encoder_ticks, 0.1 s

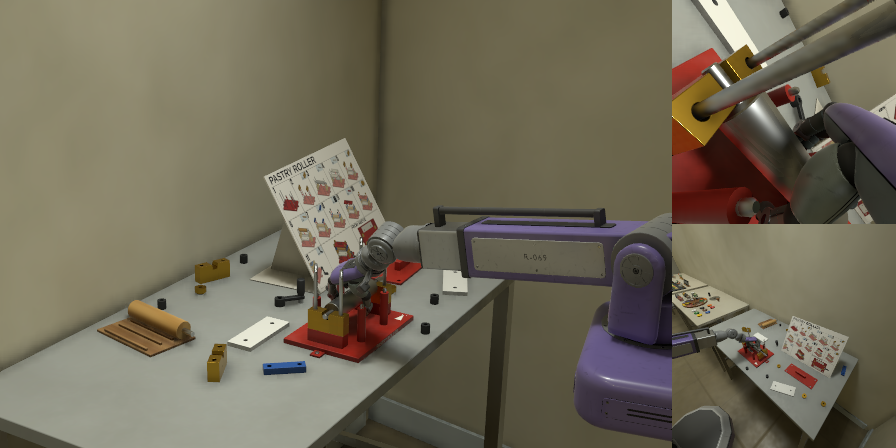R joints 19 79 76 -21 -38 -2, 670 -261 916, -4 -36 -93, 98 -22 5, 51, tips 14 14 122, 23 81 123, 7 79 123, -8 29 69, -18 31 63. Torso joints 712. Base. Camera 6 1676 1800, 32 -89 -32, -94 -34 1
2265,2943,76,1813,1621,2030,51,14,14,122,23,81,123,7,79,123,-8,29,69,-18,31,63,712,0,0,2048

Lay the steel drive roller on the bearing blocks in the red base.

2268,2939,77,1818,1624,2027,59,15,11,122,23,85,123,7,84,123,-9,33,83,-18,32,69,711,0,0,2048
